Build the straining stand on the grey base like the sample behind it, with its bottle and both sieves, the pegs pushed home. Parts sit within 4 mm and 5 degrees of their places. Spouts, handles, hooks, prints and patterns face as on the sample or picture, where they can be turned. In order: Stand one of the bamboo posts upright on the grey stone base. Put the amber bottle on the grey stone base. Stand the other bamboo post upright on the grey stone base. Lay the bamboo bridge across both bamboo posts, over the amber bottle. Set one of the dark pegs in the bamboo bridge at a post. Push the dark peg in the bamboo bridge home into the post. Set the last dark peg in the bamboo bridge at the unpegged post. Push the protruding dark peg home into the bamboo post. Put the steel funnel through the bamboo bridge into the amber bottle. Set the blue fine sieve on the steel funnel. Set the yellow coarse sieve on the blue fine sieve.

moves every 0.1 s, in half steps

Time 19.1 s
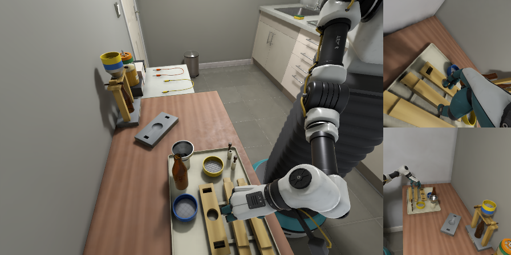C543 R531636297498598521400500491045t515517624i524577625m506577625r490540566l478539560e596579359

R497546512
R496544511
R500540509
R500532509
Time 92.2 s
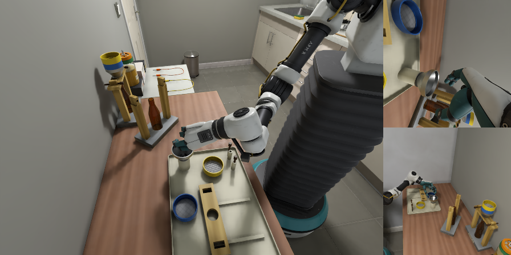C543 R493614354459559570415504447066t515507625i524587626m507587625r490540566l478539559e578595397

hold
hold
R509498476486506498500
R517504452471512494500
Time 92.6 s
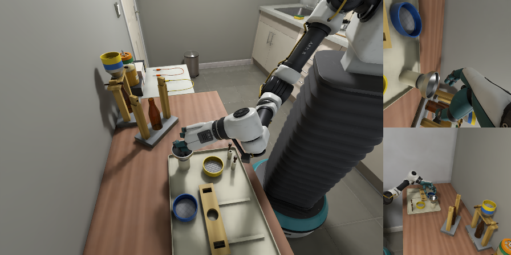C543 R494615351462564567414502449066t515507625i524587626m507587625r490540566l478539559e579595396

R523508436463514491500
R523514436463514491500
R524518433463516491500
R527522434462516489500
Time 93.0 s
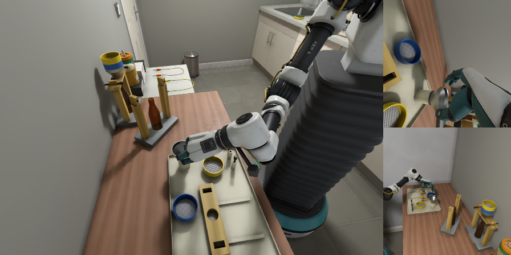C543 R499619337473581552409496459066t515507625i524587626m507587625r490540566l478539559e580592387

R528526434464516488500
R528526434464514488500
R529528431464514488500
R529532431463516487500
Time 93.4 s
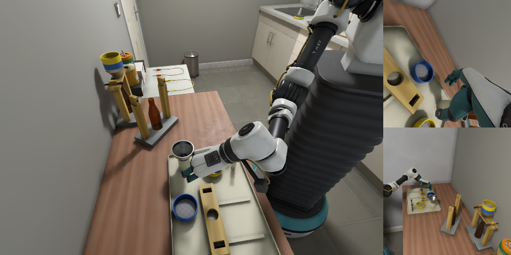C543 R504626323485594531405495469066t515507625i524587626m507587625r490540566l478539559e583590380

R529534431463516487500
R529534431464516488500
R527532436466514489500
R525528444471512489500
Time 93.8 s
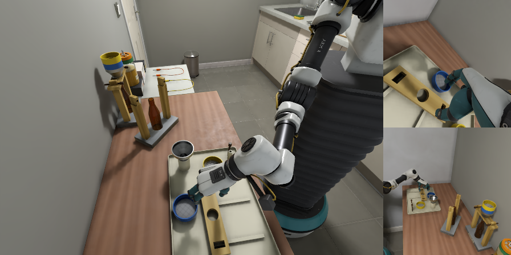C543 R510634308495599509402497481066t515507625i524587626m507587625r490540566l478539559e585587374

R521520459478508491500
R517512470484506494500
R508504485490504498500
hold
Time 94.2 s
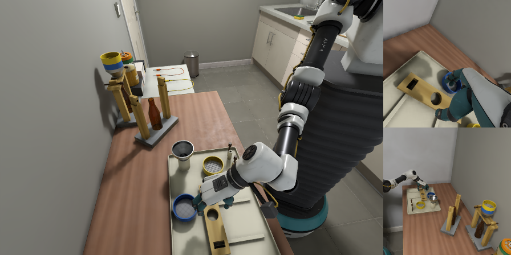C543 R512637302499600500401499485066t515507625i524587626m507587625r490540566l478539559e586585371

hold
hold
hold
R504512503
R506528504502498499500
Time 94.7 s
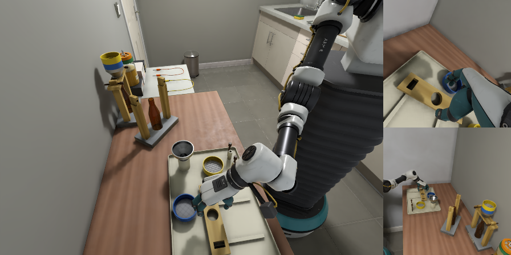C543 R512639303499600500401499485066t515507625i524587626m507587625r490540566l478539559e586585371

R506540504
R505540502
R505536502
R504528500
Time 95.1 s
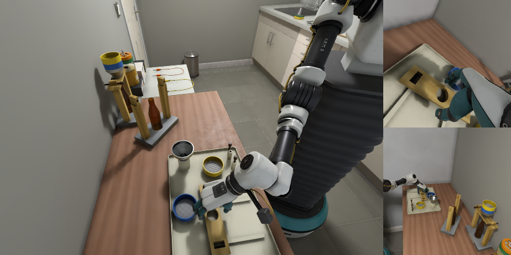C543 R513647303500600500401500484066t515507625i524587626m507587625r490540566l478539559e586585370

R503520501
R503516501
hold
R503500501
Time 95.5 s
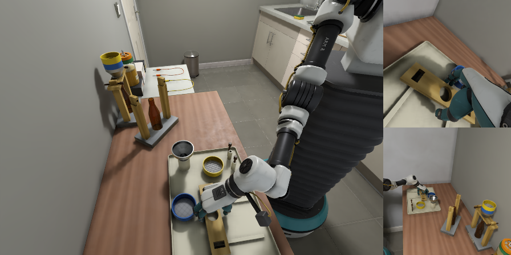C543 R513651303500600500401500484066t515507625i524587626m507587625r490540566l478539559e586584369

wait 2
R501496502t500505500i500496500m500495500
R498496501
R496496500498502501500i500496500m500495500
Rt500504500i500496500m500495500
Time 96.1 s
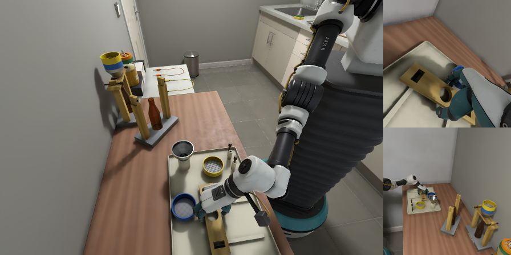C543 R512651303500600500401500484057t515511625i524583626m507583626r490540566l478539559e586583369

Rt500504500i500495500m500495500
Ri500495500m500495500
Rt500499500i500495500m500498500
Rt500501500i500499500
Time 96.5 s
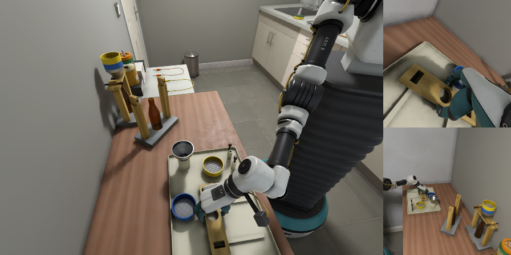C543 R512651303500600500401499485051t515512625i524578626m507578626r490540566l478539559e585583369

Rt501518498i499493499m499492498r500500499l501500499
Rt502535492i498485497m499484495r500500497l501500497
Rt504544486i498479495m499479493
R503484501r500500497
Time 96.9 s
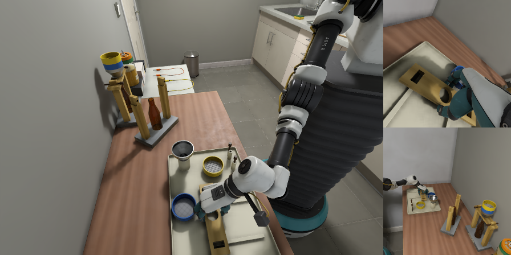C543 R512651303500600500401499485047t515515624i523577626m506577625r490540563l479539557e585583369

R503466501t504544484i498476494m499476492r500500497l501501498
R497442504500502500500l501501498
R492422511500506500500r500500497l500501498
R481406520500512500500
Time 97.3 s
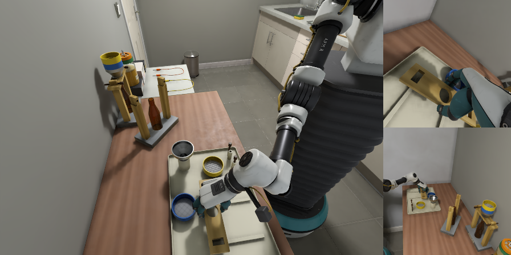C543 R511642303499600499401499486047t516516624i523577625m506577625r490540560l479540554e585585371

R471398532502520499500m500477492r500501497l500500498
R461394540502524499500
R459392544500524500500r500501498l500501498
R459394548500524500500
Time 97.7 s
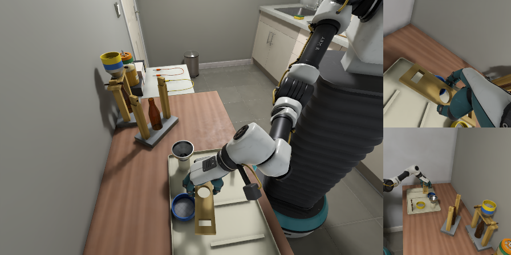C543 R504622310500600500400500501047t516516624i523577625m506577625r490541558l479541552e580583373

R460394552502524499500t503543484r500501499
R465400552503522496500
R471408547502520495500
R478424542502516495500r499501499l500501499
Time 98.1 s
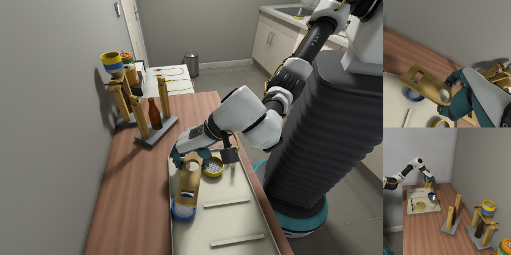C543 R496603320502600500401502517047t515516624i523577625m506577625r490542557l478541552e572578374

R483442530502512495500
R491462519503508496500
R498482510501504497500
R502492504
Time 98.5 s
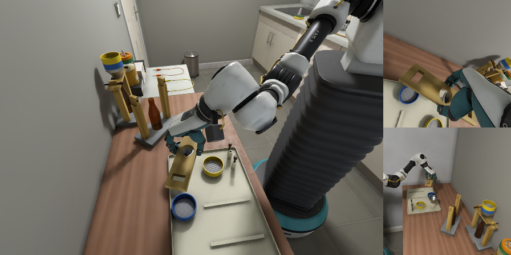C543 R494595325505600501403504523047t515516624i523577625m506577625r490543556l478542551e568574374

R503496501
hold
hold
B504502493
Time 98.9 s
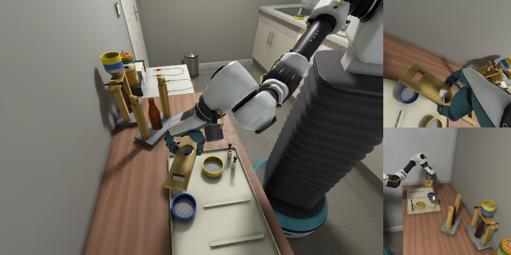C543 R494595325505600501403504523047t515516624i523577625m506577625r490543556l478542551e568574374

B510505481
B517510466
B524513454
B530516443
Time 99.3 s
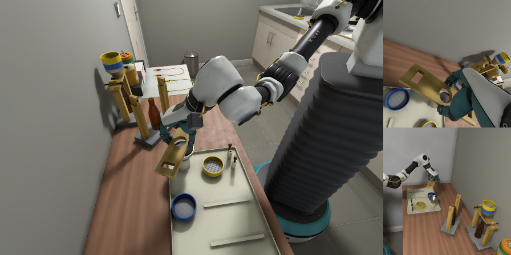C543 R487595334505600500406504533047t515516624i523577625m506577625r490543556l478542551e567574374

B535518433
B538520426
B540520422
B541520421
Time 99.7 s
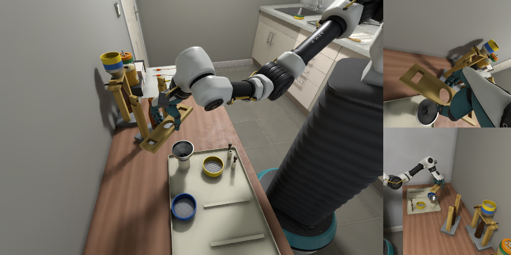C543 R477595354505600499415504552047t515516624i523577625m506577625r490543556l478542551e563574377

B541520422
B539520425
B535518432
B530515443
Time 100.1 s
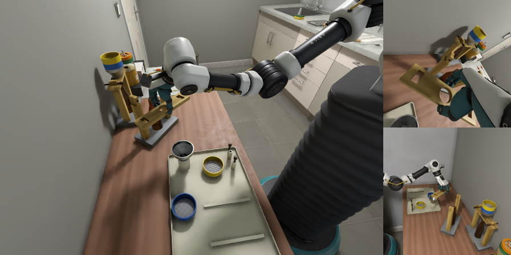C543 R471595375505600499427504568047t515516624i523577625m506577625r490543556l478542551e560574381

B524512454
Rt502543485 B517509465
B510506479
hold
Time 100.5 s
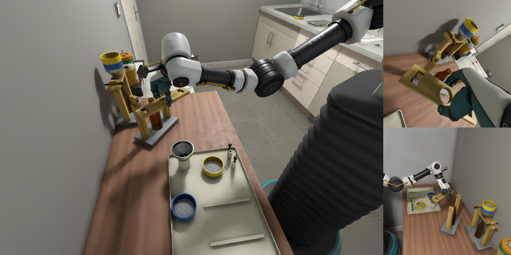C543 R470595386505600498433505575047t514516624i523577625m506577625r490543556l478542551e559574384

hold
hold
hold
hold
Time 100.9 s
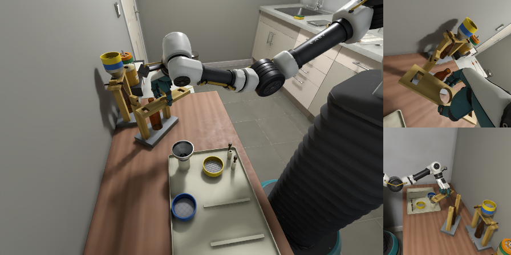C543 R470595386504600498433504574047t513516624i523577625m506577625r490543556l478542551e559574383

R492482506502496504500
R482464517501490506500t505544485
R470442534501484506500
R460434547499478507500
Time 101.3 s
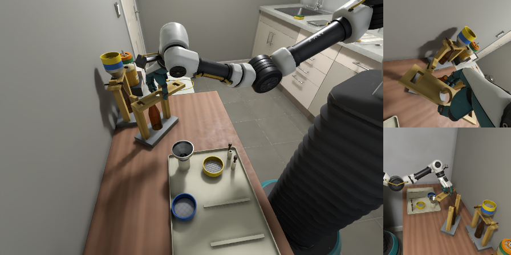C543 R465588390501600499428502569047t514516624i523577625m506577625r490543556l478542551e557571385

R449436566498476505500
R445450581495474504500
R447464585488476503500
R456476576479480503500
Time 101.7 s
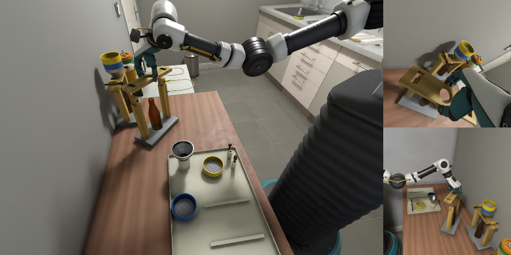C543 R454580405500600493417504556047t514516624i523577625m506577625r490543556l478542551e551561395

R472488553477488502500
R486498531479494503500
R496514511488498503500
R502524504495500503500
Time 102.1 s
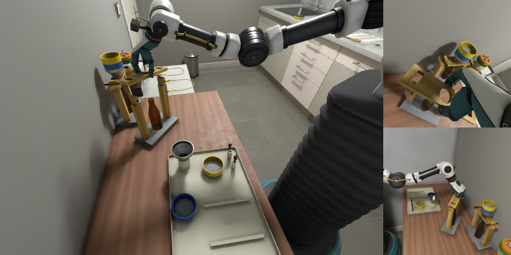C543 R450581411499598482414509551047t514516624i523577625m506577625r490543556l478542551e549555402

R506520499
R504506500t506544485
hold
hold
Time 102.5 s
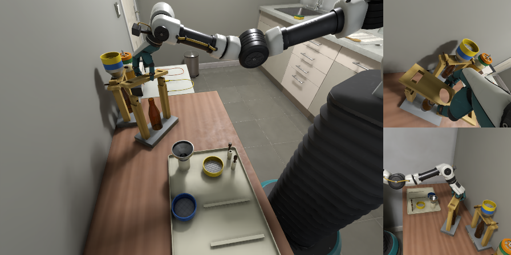C543 R450583411499598481415509551047t515516624i523577625m506577625r490543556l478542551e550557402

hold
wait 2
R505494497
hold
R506496499
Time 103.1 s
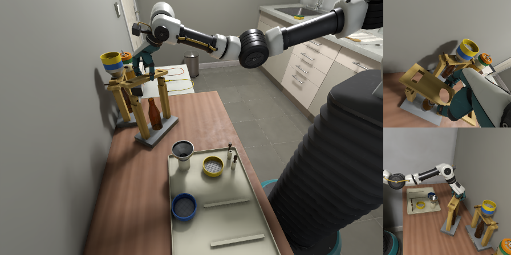C543 R451583411499598481415509551047t515516624i523577625m506577625r490543556l478542551e550557402

R506496499
hold
hold
R505502502500496500500
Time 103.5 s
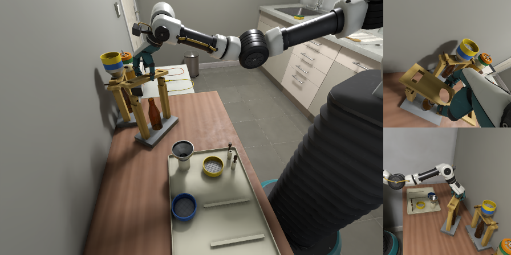C543 R451583411499598481415509551047t515516624i523577625m506577625r490543556l478542551e550557403

R505510502501494502500
R508510498
R508506489
R508502485
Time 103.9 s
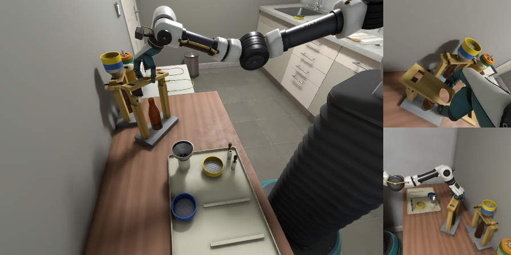C543 R451586410499598481413508549047t515516624i523577625m506577625r490543556l478542551e551559404

R508502485
R506504493502500499500
R504506503504500500500
R502506504508500498500
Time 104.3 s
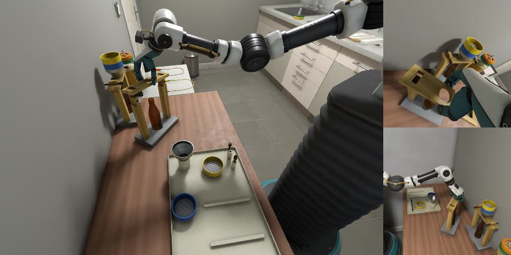C543 R452588409499599483413507549047t515516624i523577625m506577625r490543556l478542551e552560403

R500504500510502498500
R500502496511502499500
R501502493511502499500
hold
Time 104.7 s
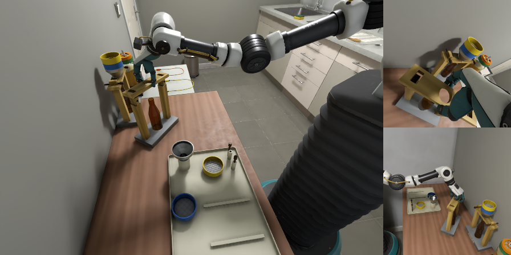C543 R451589409500600491414505551047t516516624i523577625m506577625r490543556l478542551e551560399

hold
Rt503544485m499477493
hold
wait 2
R504498498504500498500
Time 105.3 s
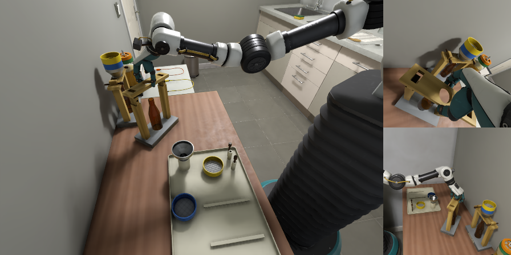C543 R451589409500600491414505551047t515516624i523577625m506577625r490543556l478542551e551560399

R505500496505500497500
R504500494
R504498494504498500500
hold
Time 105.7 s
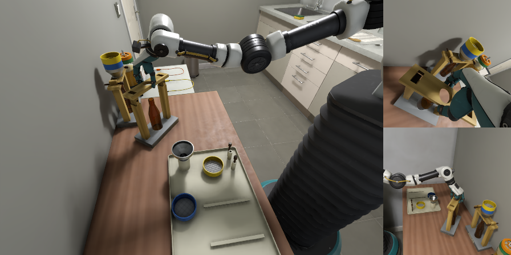C543 R451590408502600494414505551047t515516624i523577625m506577625r490543556l478542551e550559397

R505496497502498499500
R505498497503498501500
R505500497506500504500
R505502497507500506500
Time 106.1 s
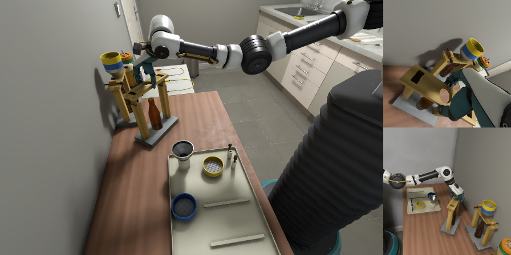C543 R451590408501600497413503550047t515516624i523577625m506577625r490543556l478542551e551560396

R505504497504500505500
R504502498502500504500
hold
hold
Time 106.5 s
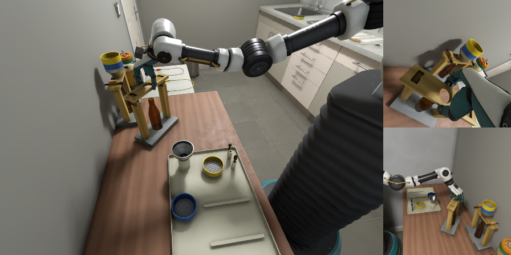C543 R451591408499600499413500550047t515516624i523577625m506577625r490543556l478542551e552562397

hold
R504506500
R505516502
R505524502
